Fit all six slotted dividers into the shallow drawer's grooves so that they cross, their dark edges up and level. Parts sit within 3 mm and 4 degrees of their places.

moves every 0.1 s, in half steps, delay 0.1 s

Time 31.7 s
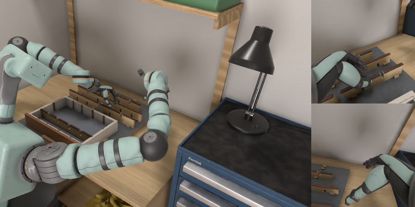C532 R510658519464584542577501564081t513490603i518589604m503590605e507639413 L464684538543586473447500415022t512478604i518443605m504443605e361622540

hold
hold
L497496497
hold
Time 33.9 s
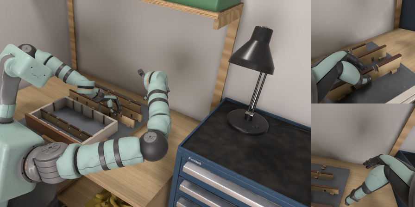C532 R510658519464584542577501564081t513490603i518589604m503590605e507639413 L468696536543586472445500417007t513471604i518451605m504452605e368631541

Lt500501500i500505500m500500499
Lt500496499i500501499m500501499
Lt501490497i499504498m500502499
Lt502485495i499506497m500504499
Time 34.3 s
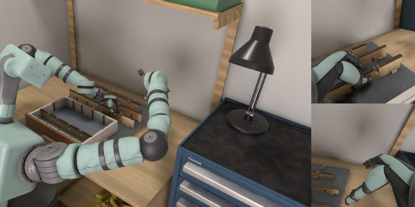C532 R510658519464584542577501564081t513490603i518589604m503590605e507639413 L468696536543586472445500417005t512471605i518453605m504453605e368631541

Li499508497m500505498
L497490497t501487495m500506497
L498480499
L497464500i500509497
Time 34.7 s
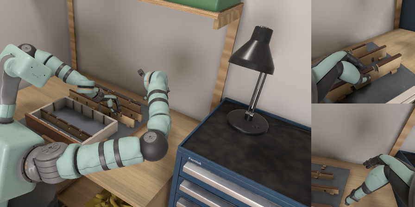C532 R510658519464584542577502564081t513490603i518589604m503590605e507639413 L468695536543586472445500417003t513469604i517453605m503453605e368630541

L496450499
L496438499
L497428500
L498434499
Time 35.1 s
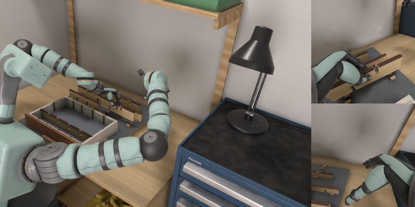C532 R510658519464584542577501564081t513490603i518589604m503590605e507639412 L468684537543586472445500417003t512469604i518454605m503453605e365625540

L497446497
L496468499
hold
L497496500
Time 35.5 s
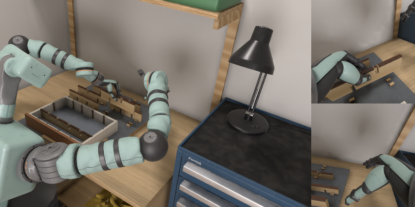C532 R510658519464584542577501564081t513490603i518589604m503590605e507639413 L468675536543586472445500417003t512469604i518454605m503453605e363620538

hold
L494496498498498499500
L480496496500494500500
L463494495500488500500e481484497
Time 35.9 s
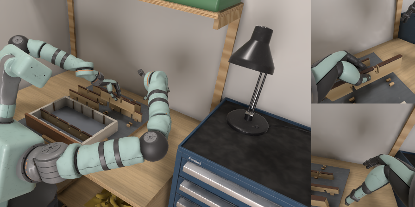C532 R510658519464584542577502564081t513490603i518589604m503590605e507639413 L467675536543586472446500416003t512469604i518454605m503453605e363620538

L452494491500480500500e480478493
L450494492502470501500e483474489
L450496492502464501500e489474485
L447496492502462501500
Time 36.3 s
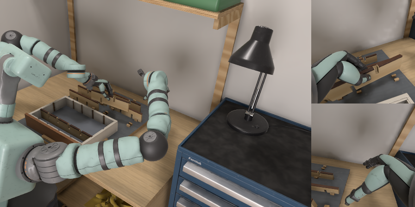C532 R510658519464584542577501564081t513490603i518589604m503590605e507639412 L458674535548586481461500408003t512469604i518454605m503453605e358615536

L445498491500462503500
L445496491500462503500
L445496491502462501500
L445496491503462503500
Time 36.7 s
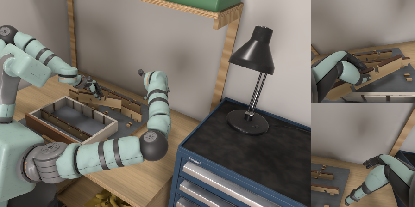C532 R510658519464584542577502564081t513490603i518589604m503590605e507639413 L447674534551586495489501401003t512469604i518454605m503453605e355609532

L445498491502462504500
L447498492500460503500
L447498492500460503500e508496494
L447498489500462503500
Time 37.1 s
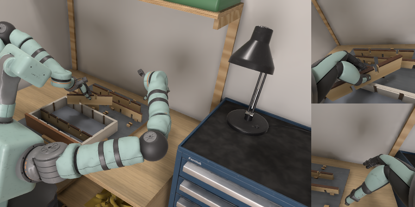C532 R510658519464584542577501564081t513490603i518589604m503590605e507639413 L435674533549586511518502402003t512469604i518454605m503453605e355604527

L445498491500462503500
L447498492500462503500e510502498
L448498490500460503500e510506503
L448498490500460503500
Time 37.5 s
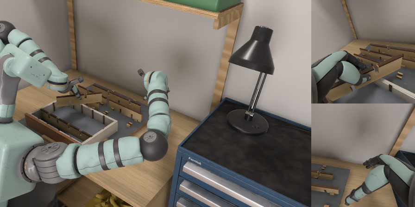C532 R510658519464584542577501564081t513490603i518589604m503590605e507639413 L424674532543587524545502411003t512469604i518454605m503453605e356603526

L448498490500462503500
L447498492499462504500
L447498492499462504500
L448500490499462502500e504512511
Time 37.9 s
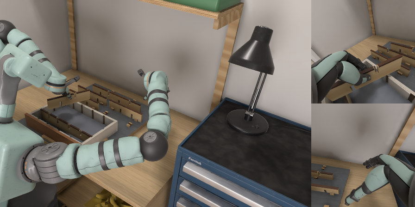C532 R510658519464584542577501564081t513490603i518589604m503590605e507639413 L412674530533588535568503427003t512469604i518454605m503453605e357601524

L450504492499466502500e502518520
L451510493499472502500
L458516494499482502500
L467518496
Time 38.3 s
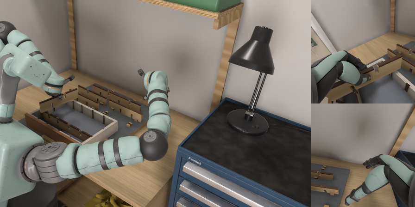C532 R510658519464584542577502564081t513490603i518589604m503590605e507639413 L402675529524588541583503444003t512469604i518454605m503453605e356603527

L481512497
hold
hold
hold
hold
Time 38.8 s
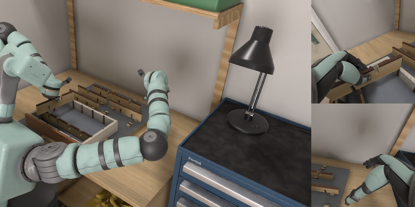C532 R510658519464584542577501564081t513490603i518589604m503590605e507639413 L399678529523588541584504445003t512469604i518454605m503453605e355604528

L497500500503498503500
L497504500
L500506500
L498506499502500501500
L497508500
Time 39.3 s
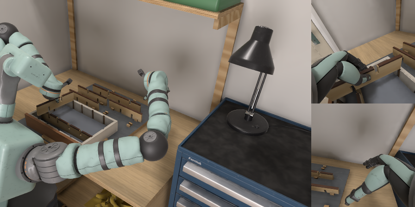C532 R510658519464584542577501564081t513490603i518589604m503590605e507639413 L399679529522588543584505446003t512469604i518454605m503453605e357605528

L497510500
L497510500501500498500
L498506499
L498506499501500498500
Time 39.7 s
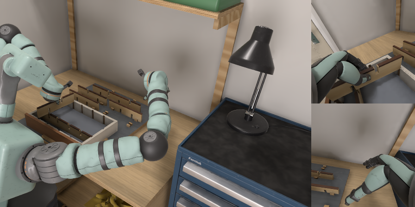C532 R510658519464584542577501564081t513490603i518589604m503590605e507639413 L399682529521587544584506447003t512469604i518454605m503453605e359606529

L497506497503500497500
L496506499
L496506499501500498500
hold
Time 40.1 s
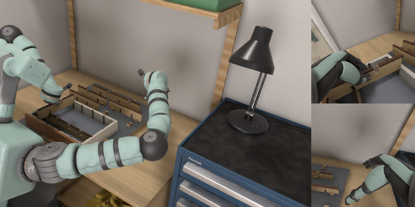C532 R510658519464584542577501564081t513490603i518589604m503590605e507639413 L399684529522587545584506447003t512469604i518454605m503453605e360607530

hold
hold
L497504497503500500500t501483493i499512494m501508496
L497510497504500498500t501482493i499513494m501509496
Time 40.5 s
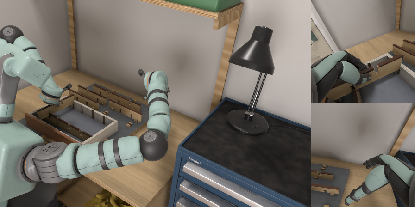C532 R510658519464584542577501564081t513490603i518589604m503590605e507639413 L399684529523586545584506447003t512469604i518454605m503453605e361608530

L497514497503500497500t502481493
L498514499
L497512500
L497514500
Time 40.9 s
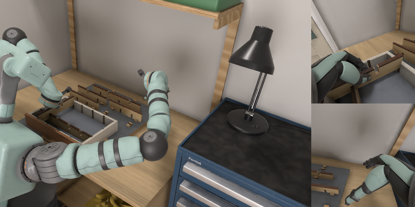C532 R510658519464584542577501564081t513490603i518589604m503590605e507639413 L399688529524585547584506447003t513470604i520455605m504454605e363610530

L498518499
L498518499
L498516499
L498514499
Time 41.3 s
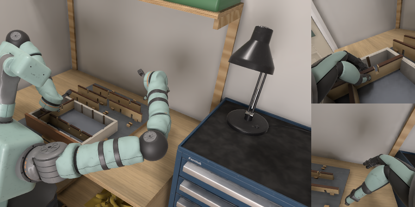C532 R510658519464584542577501564081t513490603i518589604m503590605e507639413 L399692529524585547584506447002t513469605i520455605m504454605e365613532

L498510499
L500508500t501485495i497510496m500506497
Lt500495499i499503499m500502499
Lt500501500i501500500m500499500
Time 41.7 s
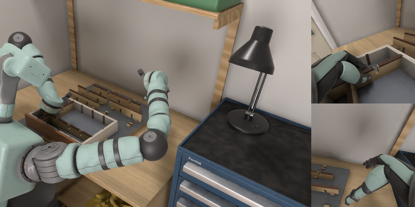C532 R510658519464584542577501564081t513490603i518589604m503590605e507639413 L399694529524585547584506447003t513469605i519454605m503454605e367615532

Lt500502500i501499500m500499500
Lt500502500i501499500m500499500
Lt500502500i500498500m500498500
Lt500505500i500494500m500494500
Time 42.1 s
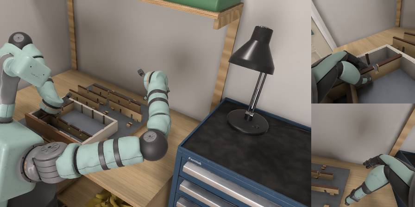C532 R510658519464584542577502564081t513490603i518589604m503590605e507639413 L399695529524585547584506447007t513472605i520452606m503452605e367615532

Lt500506500i499491500m500492500
Li498493500
hold
hold
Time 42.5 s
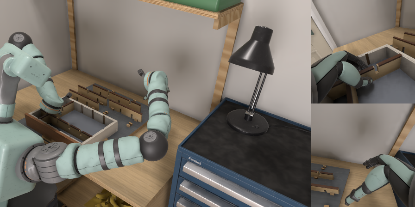C532 R510658519464584542577501564081t513490603i518589604m503590605e507639412 L399695529524585547584506447021t513477605i519444605m503444605e367615532

hold
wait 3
R494496500m500499500 L496494499
R481500510t500506501i500494501m500494500 L496474499
R465506523t500511501i500489501m500488500 L499450502
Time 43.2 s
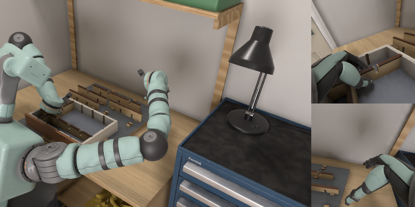C532 R510658519464584542577501564081t513490603i518589604m503590605e507639413 L399694529524585547584506447022t513478605i518443605m503444605e367614532

R450510534498496499500t500512501i500488501m500488500 L500430516500508500500
R438514542498494499500t500512500i500489500m500488500 L499422533501518498500
R429516550501492498500t500511500i500489500m500488500 L497434550501528498500
R425518555501492498500t500512500i500490500m500488500 L500450562501534498500
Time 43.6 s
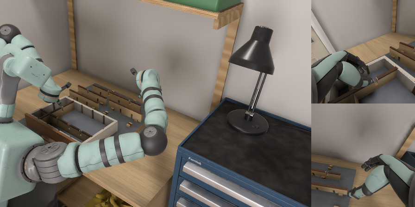C532 R502660525464584540576502565064t513501605i518577606m503578605e506639420 L399683531526585546582506443022t513478605i518443605m503444605e355605529

R424520556500492500500t500512500i500489500m500488500 L503462571500538497500e405514520
R424520556500490500500t500511500i500488500m500488500 L505468575500538497500e403536531
R423520555501490498500t500509500i500494500m500495500 L504472576500538497500e409544528
R423518555501490498500t500503500i500495500m500496500 L504472576500538497500e415544520
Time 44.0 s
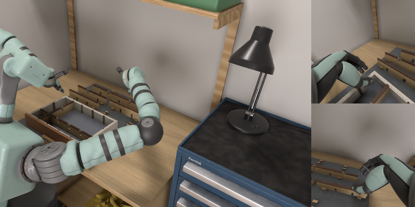C532 R484666538461584538571501570032t513517605i518561606m504561605e504641434 L401672547539585535562504422022t513478605i518443605m503444605e334607532

R424518554500490500500t500499500m500499500 L502470575500540497500e419552518
R424518554500490500500t500504499i500495499m500497499 L502470575501540498500e432554516
R425518555501492498500t500502500i500499500m500499500 L504470576503538497500
R425520555503492500500 L505470578500538497500
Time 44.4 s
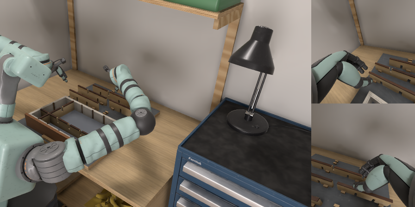C532 R468670551459585534566501575024t513520605i518556605m504557605e497643448 L402666563548585521536502407022t513478605i518443605m503443605e316617536

R425520555503490500500 L507470576500538497500
R425520552500490500500i500501500 L507472576500538497500
R425522552500492500500 L508470575500538497500
R429526550503492500500 L508470575500538497500
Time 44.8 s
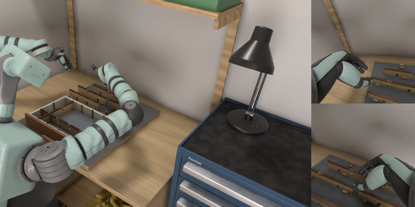C532 R451675564457585531560501580022t513522605i518556606m504557605e487645463 L404661580553585506508501400022t513478605i518443605m503443605e309623537

R437528544503492500500 L508470575500536497500
R448528537 L509472570500532497500
R463526526500498500500 L508474559500520497500
R474522515 L507478545501510498500
